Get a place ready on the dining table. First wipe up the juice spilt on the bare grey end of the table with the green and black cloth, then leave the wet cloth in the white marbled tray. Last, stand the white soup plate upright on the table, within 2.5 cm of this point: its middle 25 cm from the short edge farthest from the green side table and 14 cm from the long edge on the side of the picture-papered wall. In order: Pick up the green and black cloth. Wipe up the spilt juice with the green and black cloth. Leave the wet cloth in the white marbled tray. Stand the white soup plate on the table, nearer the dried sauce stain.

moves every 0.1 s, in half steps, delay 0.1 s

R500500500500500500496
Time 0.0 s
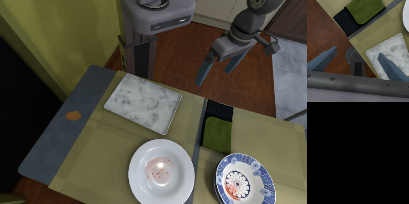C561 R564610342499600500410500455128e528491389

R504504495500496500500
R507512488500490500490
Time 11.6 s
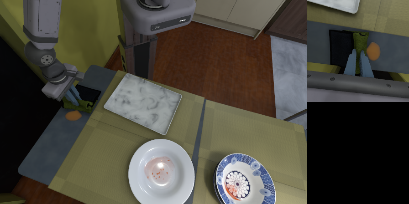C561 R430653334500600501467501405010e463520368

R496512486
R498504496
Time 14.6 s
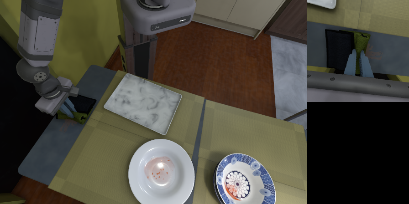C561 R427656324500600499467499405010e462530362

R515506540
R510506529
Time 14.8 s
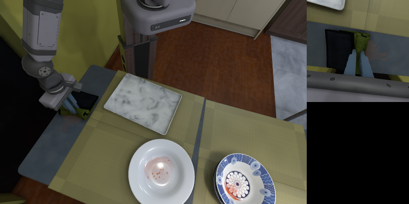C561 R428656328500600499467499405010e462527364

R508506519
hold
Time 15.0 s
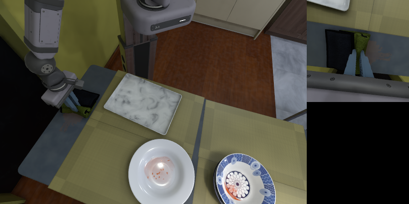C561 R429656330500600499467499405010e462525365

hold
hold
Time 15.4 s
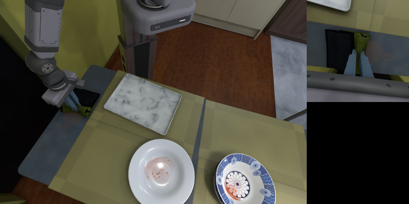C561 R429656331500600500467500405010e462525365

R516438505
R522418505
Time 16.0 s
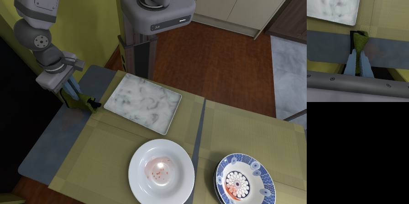C561 R438633333502600501462502408010e471508372

R577478512510532487500
R575492511510532487500
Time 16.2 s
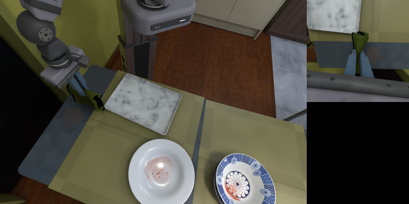C561 R446629334506600504452507413010e475504374

R574500513511532486500
R574500513511532486500
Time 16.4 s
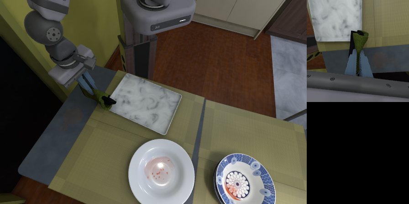C561 R454628335511599507442512419008e478503374

R574500513510534487500
R575500511510534487500
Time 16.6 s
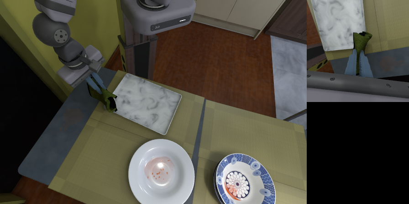C561 R462628337517598509433518428008e480502373

R574498513508532486500
R573498511508532486500
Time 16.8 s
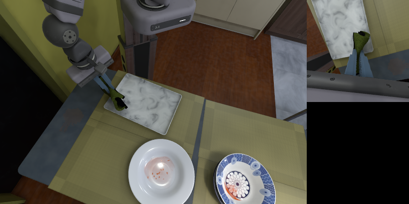C561 R471628338522597510426524437008e482501373

R574500510510534487500
R574502510511534486500
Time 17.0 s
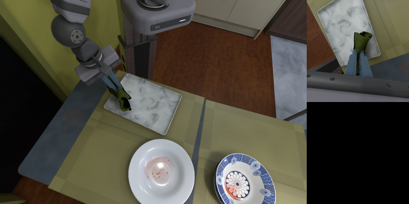C561 R478628339527596510420529447008e483500373

R571512510510532485500
R568526510508532486500
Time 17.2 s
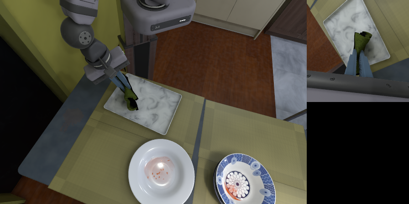C561 R486628340533594510415534459008e485500373

R562548508510530487500
R552564505509528489500
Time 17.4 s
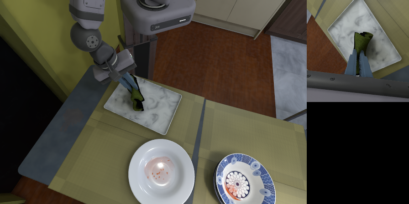C561 R493632341539592509413539470008e485501372

R539574503507524491500
R527574501505520494500
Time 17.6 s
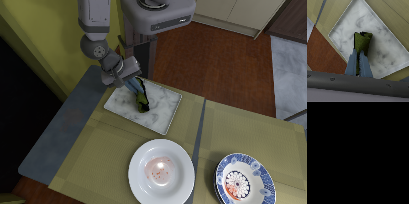C561 R499639342543590508412544480008e484505367

R519562502504514495500
R512544501501510496500
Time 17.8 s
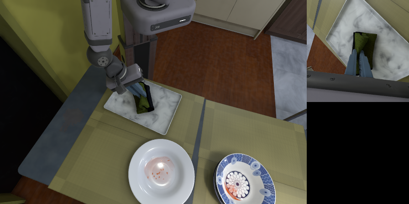C561 R501645342545589507412546486008e482511362

R504522501
hold
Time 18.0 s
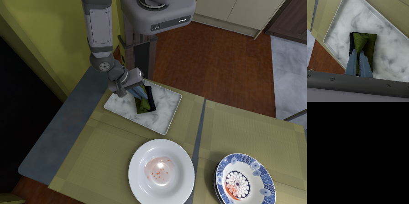C561 R503651342547588506413547490008e481515360

R500500500
hold
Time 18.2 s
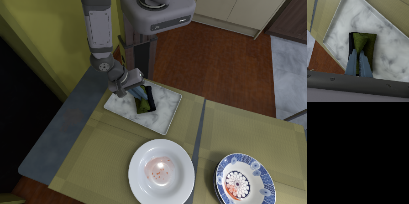C561 R502651342547588506413547490008e480516359

R500500500502500501528
hold
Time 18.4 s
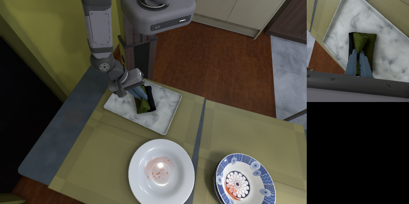C561 R502651342547588506412547490010e480516359

R500494500500500500500
R501476498500502497500
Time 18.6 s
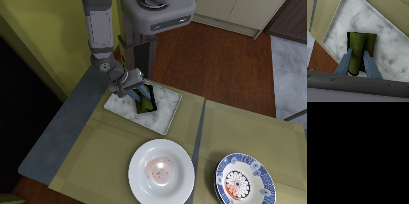C561 R502651342546588506412547490036e480516359

R501456496498506493500
R495436483497512488500
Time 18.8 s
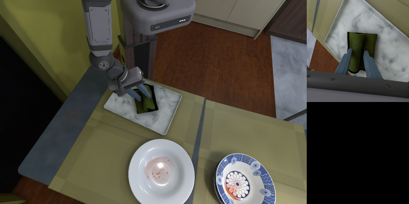C561 R503648342548588505413548491036e481514360

R490426467496516482497
R481446447495520478500
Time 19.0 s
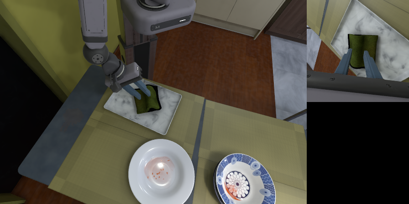C561 R502641340552585501415552494035e480510364

R475472429494524472500
R469492420494526469500
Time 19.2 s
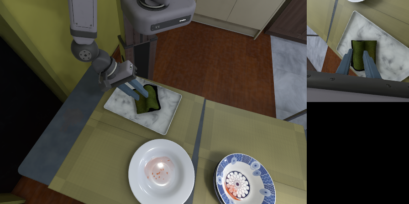C561 R500636334559581495419559500033e478509366

R467498416492526471496
R469500417491526473500
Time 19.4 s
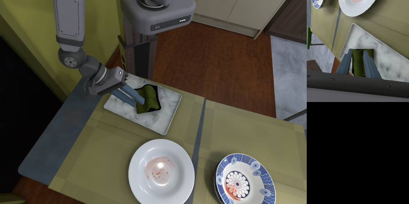C561 R496635325567573488427568506029e473515365

R467500416491526473500
R464500416494526472500
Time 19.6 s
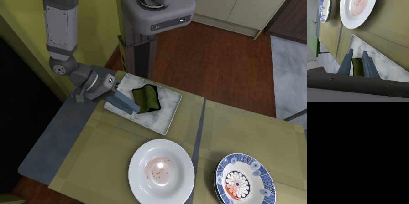C561 R493635316572566479435575510029e468521363

R464500416494526472496
R468506418492526471500
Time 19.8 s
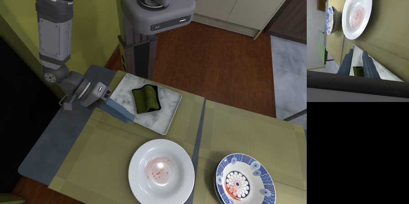C561 R489635307577558471444582515025e464529361

R472514422491526473500
R482536432493526474500
